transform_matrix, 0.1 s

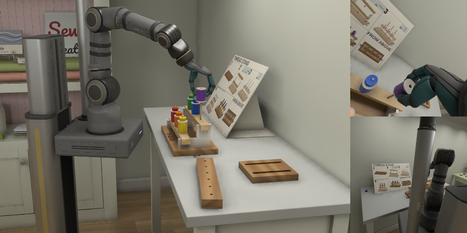R 439 -133 194, 0 3 -100, 100 3 0, 28, tips 13 19 104, 20 60 105, 5 59 105. Base. Camera 508 -1453 465, -11 96 -26, 99 12 0
matrix: -0.028 1.000 -0.002 0.439 0.999 0.028 0.034 -0.133 0.034 -0.001 -0.999 0.194; gripper: 0.028; thumb: 0.013 0.019 0.104; index: 0.020 0.060 0.105; middle: 0.005 0.059 0.105
base: 0.000 0.000 0.000

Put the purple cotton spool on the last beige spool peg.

matrix: -0.028 1.000 -0.003 0.440 0.999 0.028 0.036 -0.133 0.036 -0.002 -0.999 0.189; gripper: 0.013; thumb: 0.013 0.025 0.103; index: 0.019 0.056 0.104; middle: 0.005 0.056 0.104
